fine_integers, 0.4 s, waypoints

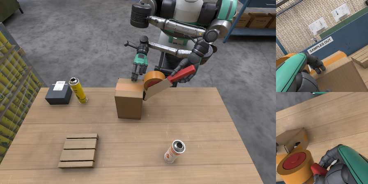R 503 0 320, 75 -59 -30, -21 22 -95, 18, tips 17 32 124, 19 67 124, 4 63 125, -12 56 120, -27 60 109. L 484 -201 231, 59 -3 -81, -80 -20 -57, 46, tips 15 -16 124, 23 -77 126, 6 -77 125, -10 -40 66, -22 -39 59. Base. Camera 1002 -55 784, -60 -14 -78, -27 96 3
50335,-28,32014,-9040,19734,-14209,1788,1738,3174,12438,1946,6650,12421,433,6274,12505,-1245,5565,12019,-2706,6012,10874,48351,-20098,23050,-20702,17053,-6986,4594,1501,-1641,12423,2345,-7743,12574,588,-7726,12494,-967,-4017,6569,-2153,-3897,5938,0,0,0

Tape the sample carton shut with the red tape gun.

51184,-3113,34414,-8686,20752,-12389,226,819,6269,10961,2049,4666,11815,444,5421,12109,-1245,5552,12017,-2698,6018,10872,48398,-19931,22114,-20986,17129,-6753,3114,1455,-1623,12391,2347,-7726,12572,463,-6083,12141,-975,-4097,6494,-2115,-3905,5873,9,48,0
